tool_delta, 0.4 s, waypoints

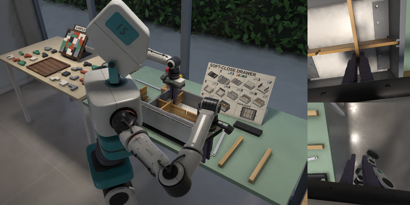R 182 813 791, -1 100 0, -76 0 -65, 18. L 89 908 1361, 0 100 1, -77 0 64, 7. Base. Camera 1027, -2 56 83, 100 4 0

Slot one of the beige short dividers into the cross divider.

R500501500500500499500 L500500505500501499493 B500500500
